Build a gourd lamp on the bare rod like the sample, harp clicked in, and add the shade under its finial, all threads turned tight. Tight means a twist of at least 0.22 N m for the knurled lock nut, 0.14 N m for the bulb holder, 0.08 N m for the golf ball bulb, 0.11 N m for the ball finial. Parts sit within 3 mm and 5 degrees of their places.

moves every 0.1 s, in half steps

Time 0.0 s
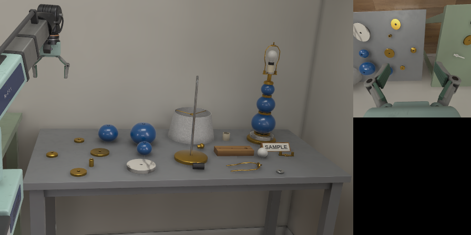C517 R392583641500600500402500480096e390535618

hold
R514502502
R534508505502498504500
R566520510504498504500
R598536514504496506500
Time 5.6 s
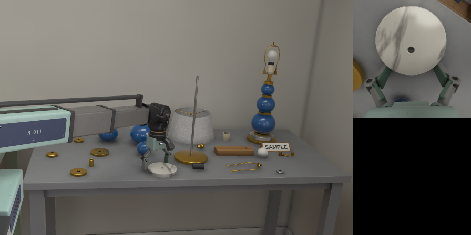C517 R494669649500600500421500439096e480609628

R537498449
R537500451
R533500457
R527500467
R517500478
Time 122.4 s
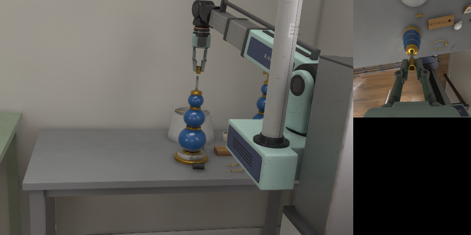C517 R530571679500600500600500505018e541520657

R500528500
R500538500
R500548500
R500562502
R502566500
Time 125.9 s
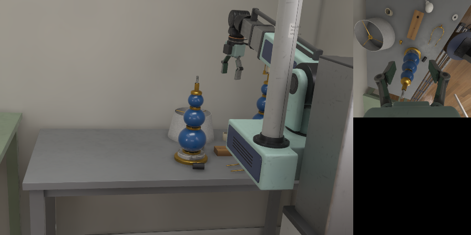C517 R566579690497599511547511413075e574527660

R627598539498612508500
R625606537496608508504
R623610535496606508500
R621616533496602506500
R617618531496598506500
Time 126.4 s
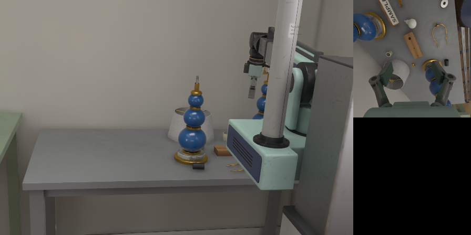C517 R592601698499600510473509404087e594545667

R615620529494594504500
R615622529494592504500
R613624527494588504500
R614624523496586504500
R612626521496582504500
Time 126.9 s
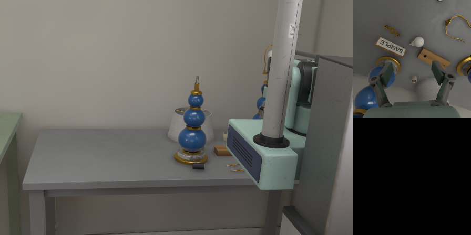C517 R615626704501600505420503440087e613566676

R610628519496580502500
R604628516496576502500
R594626512496570502500
R574614508496554502500
R550594505496536502500
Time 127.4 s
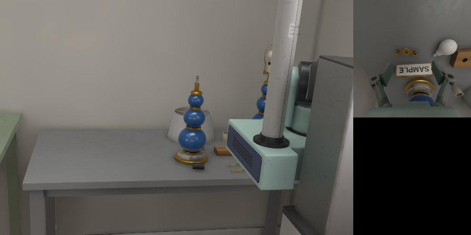C517 R635651707500600502401500487087e631588682

R528566503496518500500
R512536500
hold
hold
hold
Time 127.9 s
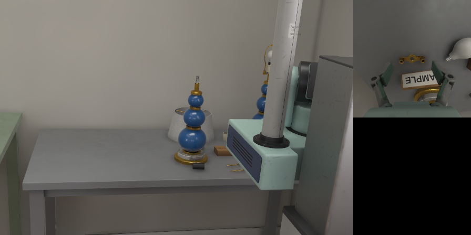C517 R639660707500600500400500495087e634596684

R500520502
R500536502
R500544502
R500540502
hold
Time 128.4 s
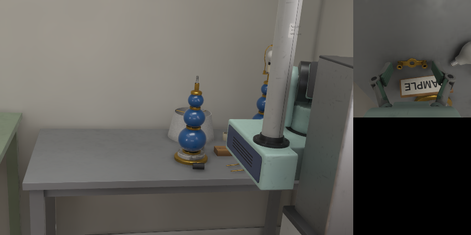C517 R639666708500600500400500495087e634601684

R500514500
hold
hold
R500500500500498500460
R500500500500498500460
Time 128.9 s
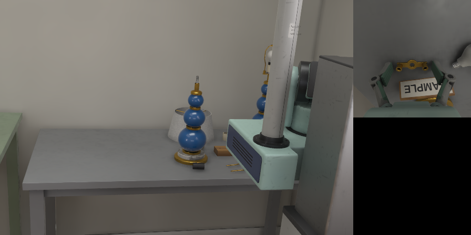C517 R639667708500600500400500494085e634603684

R500500500500500500460
R500500500500500500460
R500500500500500500490
R500500500500500500490
R500500500500500500490
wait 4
R500482500
R498464500
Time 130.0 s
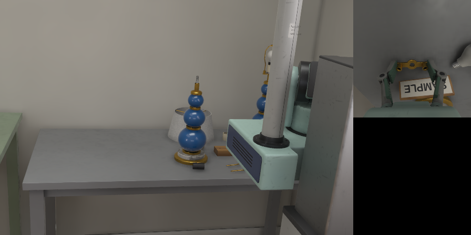C517 R639667708500600500400500494068e634602684

R492438498500502500500
R478420493502504500500
R452400487
R424386478
R405374474504500500500
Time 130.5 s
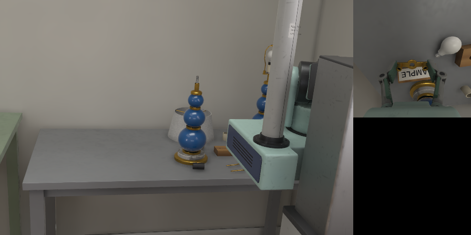C517 R633650706500600501400500496068e629587681

R395370472504498502500
R393368472506498502500
R393368472506496502500
R391368473508496500500
R391368471508496500500
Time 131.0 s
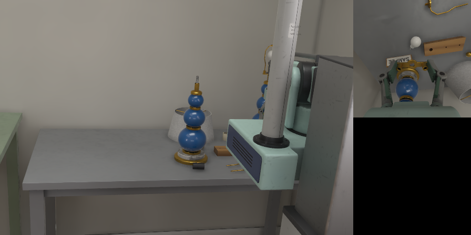C517 R611623700500600505400500494068e610564672

R389370473508494502500
R389372471508494502500
R385374471508492502500
R381378471508492502500
R375384471506490504500
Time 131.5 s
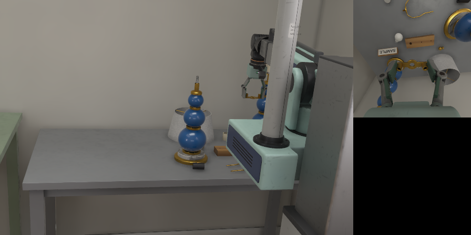C517 R588597694499599511401500490068e591542663

R369392469504490504500
R363400467502488504500
R355410465500488502500
R349424462496486502500
R345440462494486500500
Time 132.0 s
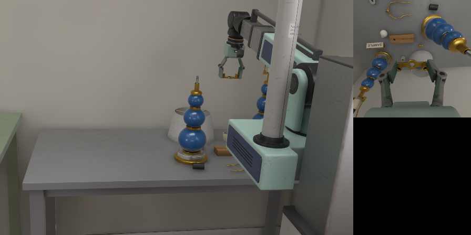C517 R560577687497599512402499482068e569525657

R345462460490486498500
R353480463486488496500
R379498467484490494500
R411510476484494494500
R448512487488498496500
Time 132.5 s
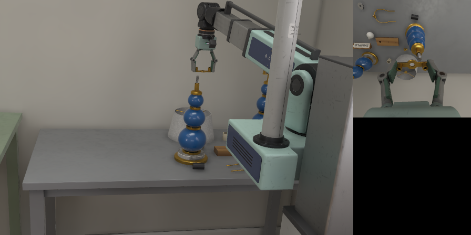C517 R532573680500600504403501474068e544521656

R476508493
hold
hold
hold
R500508500
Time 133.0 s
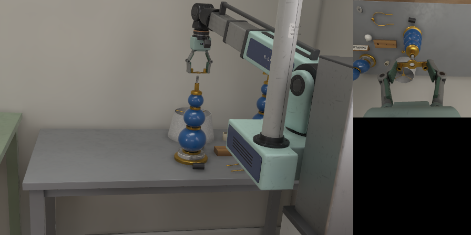C517 R529574679501600500403501474068e540522657

R500516500
R500522500
R498524502
R500526502
R500528500
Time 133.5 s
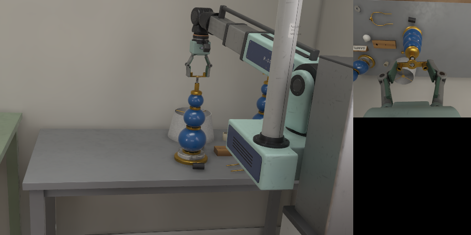C517 R529578679501600500403501474068e540525657

R500530500
R500528500
R500526500
R500522500
hold
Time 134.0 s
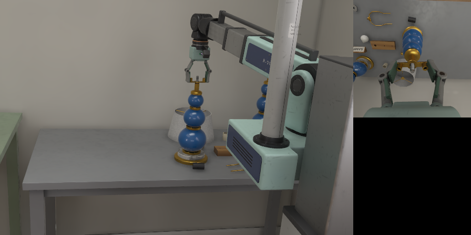C517 R529584679501600500403501474068e540530657

hold
R500502500
hold
hold
R500500500500500500517
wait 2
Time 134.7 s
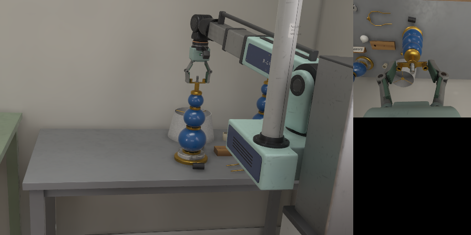C517 R529584679500600500403501474080e540531657

hold
hold
hold
R500490500
R500472500
R510456494502498502500
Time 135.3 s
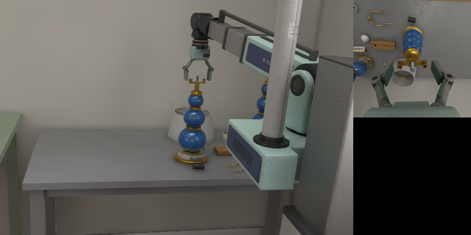C517 R529582679500600501403501474085e540529657

R530448487508494508500
R563460473514492510492
R599484460520490512500
R627518453520492510483
R639546455518494508500
